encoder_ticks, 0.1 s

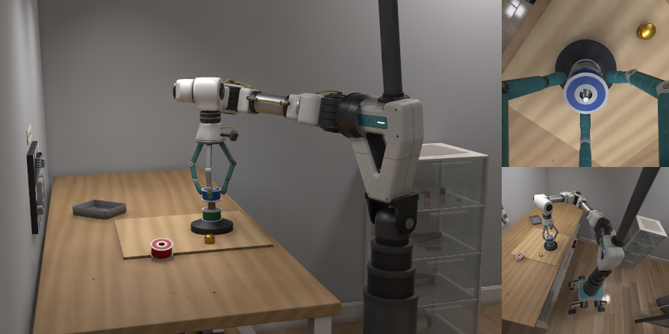R joints 107 66 -90 111 -83 97 -129, 461 -267 120, 0 0 -100, 100 -8 0, 60, tips 0 -35 199, 31 18 200, -33 19 199. Torso joints 263. Base. Camera 1322 1380 538, -51 -84 -18, -86 52 -1
3268,2794,1020,3315,1106,3155,579,60,0,-35,199,31,18,200,-33,19,199,263,0,0,2048

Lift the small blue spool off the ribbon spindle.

3266,2795,1020,3314,1105,3154,578,51,0,-30,199,26,15,200,-29,17,199,264,0,0,2048
